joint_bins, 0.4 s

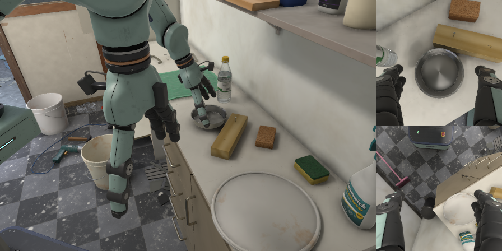R joints -33 54 3 75 -42 77 -65, 592 118 266, 0 0 -100, 0 100 0, 152, tips 0 -92 177, 15 90 178, -15 90 178. L joints 41 38 -5 100 10 10 39, 554 628 67, 38 8 -92, 21 -98 0, 152, tips 0 94 175, 15 -92 177, -15 -92 177. Torso joints 495. Camera 786 -177 584, -29 76 -58, 94 33 -5

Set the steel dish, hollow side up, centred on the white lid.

128 128 128 128 128 128 128 255 128 128 128 128 128 128 128 128 128 133 140 132 122 130 121 127 245 128 125 128 128 132 128 128 132 128 128
